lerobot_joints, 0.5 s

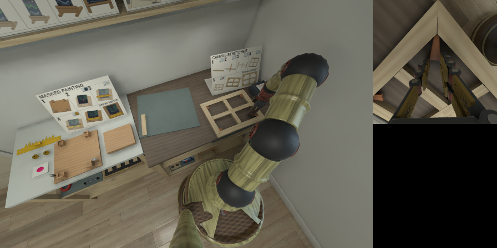R joints 44 34 30 80 2 36 -104, 488 -429 27, 2 1 -100, -85 52 -1, 22. Torso joints 259. Base. Camera 40 171 912, 46 -10 -88, -22 -98 0
{"j1.pos": 43.8, "j2.pos": 34.0, "j3.pos": 30.0, "j4.pos": 79.8, "j5.pos": 1.9, "j6.pos": 35.7, "j7.pos": -103.8, "grip.pos": 16, "t1.pos": 259.3, "forward.pos": 0.0, "left.pos": 0.0, "turn_left.pos": 0.0}

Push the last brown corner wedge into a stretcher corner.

{"j1.pos": 44.9, "j2.pos": 34.1, "j3.pos": 29.9, "j4.pos": 79.7, "j5.pos": 1.9, "j6.pos": 35.9, "j7.pos": -104.9, "grip.pos": 16, "t1.pos": 259.3, "forward.pos": 0.0, "left.pos": 0.0, "turn_left.pos": 0.0}
